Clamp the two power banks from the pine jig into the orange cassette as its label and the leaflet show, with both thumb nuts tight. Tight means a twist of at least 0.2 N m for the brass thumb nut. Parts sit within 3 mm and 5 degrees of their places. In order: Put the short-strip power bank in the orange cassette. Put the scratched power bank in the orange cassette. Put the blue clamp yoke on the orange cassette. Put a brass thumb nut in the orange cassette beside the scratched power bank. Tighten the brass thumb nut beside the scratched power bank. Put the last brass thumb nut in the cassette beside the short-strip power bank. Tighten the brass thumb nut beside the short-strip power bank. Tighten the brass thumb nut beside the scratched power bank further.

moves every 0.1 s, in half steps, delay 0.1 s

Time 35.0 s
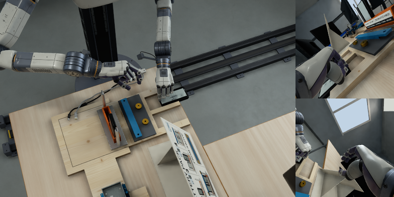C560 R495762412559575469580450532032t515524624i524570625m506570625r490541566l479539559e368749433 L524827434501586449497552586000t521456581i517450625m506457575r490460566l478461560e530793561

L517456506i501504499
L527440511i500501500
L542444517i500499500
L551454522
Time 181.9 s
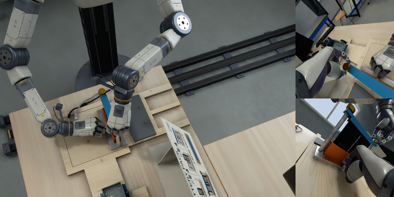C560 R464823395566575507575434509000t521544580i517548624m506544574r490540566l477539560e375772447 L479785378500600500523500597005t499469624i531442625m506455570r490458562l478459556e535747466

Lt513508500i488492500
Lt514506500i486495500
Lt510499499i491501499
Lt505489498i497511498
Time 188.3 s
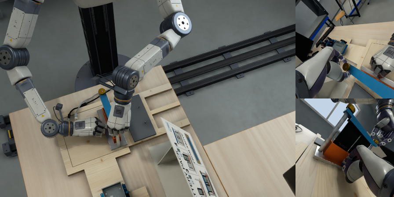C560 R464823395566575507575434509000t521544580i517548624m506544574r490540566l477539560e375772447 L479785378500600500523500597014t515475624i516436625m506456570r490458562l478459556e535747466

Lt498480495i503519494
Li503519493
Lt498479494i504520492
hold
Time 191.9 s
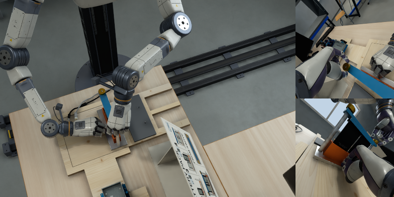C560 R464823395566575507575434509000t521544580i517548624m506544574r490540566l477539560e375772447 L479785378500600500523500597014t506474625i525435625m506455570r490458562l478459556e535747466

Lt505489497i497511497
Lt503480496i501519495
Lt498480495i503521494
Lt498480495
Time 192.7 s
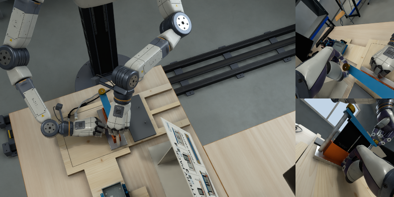C560 R464823395566575507575434509000t521544580i517548624m506544574r490540566l477539560e375772447 L479785378500600500523500597011t510473624i518438625m507456570r490458562l478459556e535747466

Lt503477495i501520492
Lt505477496i498520493
hold
Lt498497500i503502500
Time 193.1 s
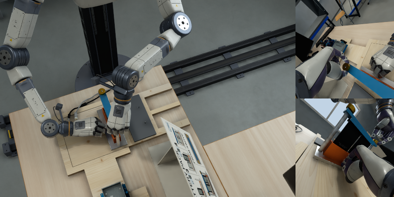C560 R464823395566575507575434509000t521544580i517548624m506544574r490540566l477539560e375772447 L479785378500600500523500597006t503469624i526441625m506455570r490458562l478459556e535747466

Lt498501500i502499500
Lt497503500i504497500
Lt499503500i502496500
Lt504506500i496494500
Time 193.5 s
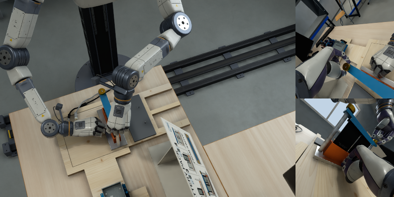C560 R464823395566575507575434509000t521544580i517548624m506544574r490540566l477539560e375772447 L479785378500600500523500597005t499468624i530442625m506455570r490458562l478459556e535747466

Lt511508500i489493500
Lt515507500i486494500
Lt512502500i489498500
Lt507493499i495507499
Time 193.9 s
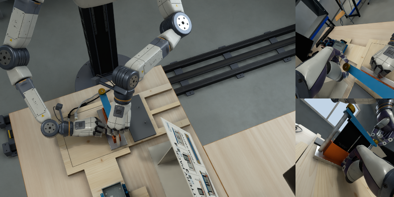C560 R464823395566575507575434509000t521544580i517548624m506544574r490540566l477539560e375772447 L479785378500600500523500597016t509476624i521434625m506455570r490458562l478459556e535747466

Lt503483497i500516496
Lt502479495i502520494
Lt498480495i503520494
Lt497480494i503520493
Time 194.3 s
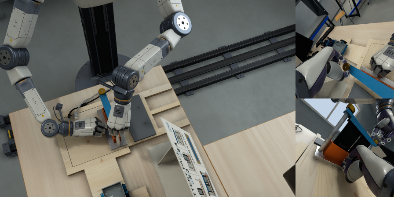C560 R464823395566575507575434509000t521544580i517548624m506544574r490540566l477539560e375772447 L479785378500600500523500597012t515473624i515437625m507456570r490458562l478459556e535747466

Li504520492
Lt499478494
Lt499477494
Lt501477495i502520493
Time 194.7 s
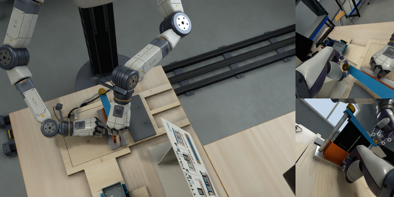C560 R464823395566575507575434509000t521544580i517548624m506544574r490540566l477539560e375772447 L479785378500600500523500597011t510473624i519438625m506455570r490458562l478459556e535747466

Lt502476495i502520493
Lt503476495i501521493
Li497520493
Lt496497500i502501500
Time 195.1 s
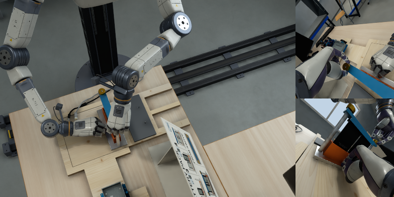C560 R464823395566575507575434509000t521544580i517547624m506544574r490540566l477539560e375772447 L479785378500600500523500597004t504469624i529444625m506455570r490458562l478459556e535747466

Lt494501500i502496500
Lt495502500i502495500
Lt501504500i499494500
Lt508507500i492493500
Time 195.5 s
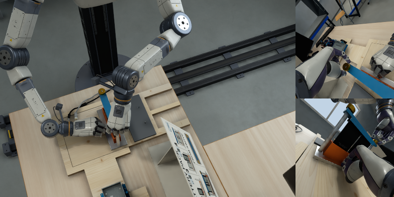C560 R464823395566575507575434509000t521544580i517547624m506544574r490540566l477539560e375772447 L479785378500600500523500597008t499470625i531440625m506455570r490458562l478459556e535747466

Lt514507500i487493500
Lt513505499i487495500
Lt509497499i493503499
Lt504487497i498513497
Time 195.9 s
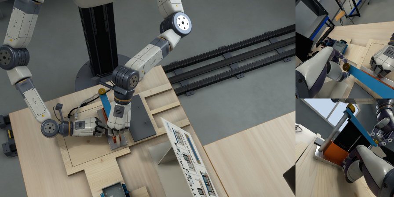C560 R464823395566575507575434509000t521544580i517548624m506544574r490540566l477539560e375772447 L479785378500600500523500597017t513476624i517433625m506455570r490458562l478459556e535747466

Lt503480496i502520495
Lt498480495i503520494
hold
Lt498480494
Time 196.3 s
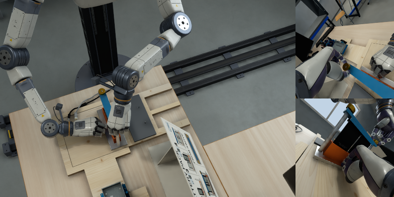C560 R464823395566575507575434509000t521544580i517548624m506544574r490540566l477539560e375772447 L479785378500600500523500597011t514473624i516438625m507456570r490458562l478459556e535747466

Lt499479494i503520493
Lt499478495
Lt499477495i503520493
Lt500476495i502521493
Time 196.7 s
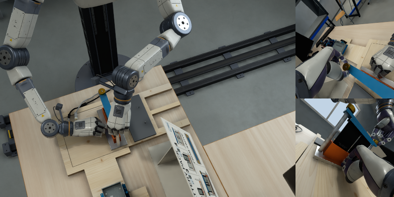C560 R464823395566575507575434509000t521544580i517548624m506544574r490540566l477539560e375772447 L479785378500600500523500597011t511472625i519438625m506455570r490458562l478459556e535747466

hold
Lt503476495i498521493
Lt494496499i503503499
Lt493498499i505501499
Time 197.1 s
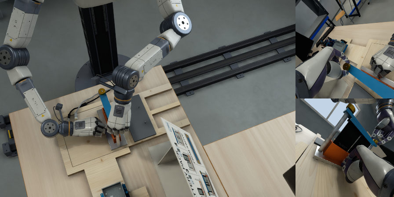C560 R464823395566575507575434509000t521544580i517547624m506544574r490540566l477539560e375772447 L479785378500600500522500597007t506470625i527441626m506455570r490458562l478459556e535747466

Lt492499499i504499499
Lt498502500i501497500
Lt505505500i495493500
Lt512507500i488493500
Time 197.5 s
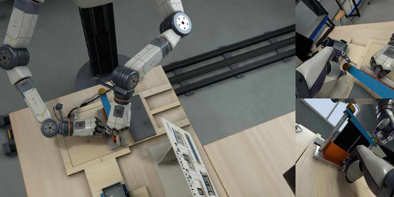C560 R464823395566575507575434509000t521544580i517548624m506544574r490540566l477539560e375772447 L479785378500600500523500597008t499471625i531440625m506455570r490458562l478459556e535747466

Lt514506500i486494500
Lt511501499i490500499
Lt506491498i496509498
Lt503482496i501518496
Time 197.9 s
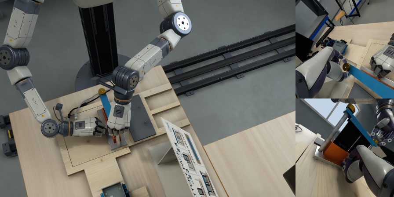C560 R464823395566575507575434509000t521544580i517547624m506544574r490540566l477539560e375772447 L479785378500600500523500597016t514476624i516434624m506456570r490458562l478459556e535747466

Lt503479495i503520495
Lt498481495i503520494
Lt498480495i504520493
Lt498479494
Lt499478494i504520492
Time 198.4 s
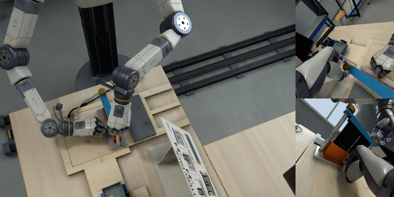C560 R464823395566575507575434509000t521544580i517548624m506544574r490540566l477539560e375772447 L479785378500600500523500597011t513473624i516438625m507456570r490458562l478459556e535747466

Lt498477494
Li502521492
Lt499476495
Lt500476495i498521492
